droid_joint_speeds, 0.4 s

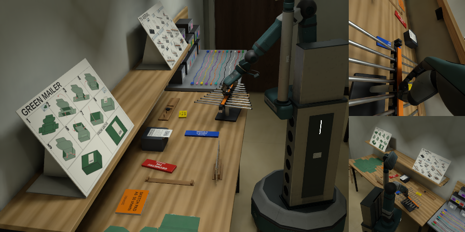R joints -85 -3 139 2 -32, 105 421 153, 33 12 -94, -33 94 1, 10, tips 15 29 124, 15 65 125, 6 44 70. Torso joints 518. Base. Camera -1791 971 1025, 88 -12 -45, -16 -98 -7

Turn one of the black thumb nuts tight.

[0.16, 0.01, -0.01, 0.10, 1.95, 1.00, 0.003, -0.002, 0.001, 0.000, 0.000, 0.000, 0.000, 0.000, -0.008, 0.000, 0.000, 0.000, 0.000]
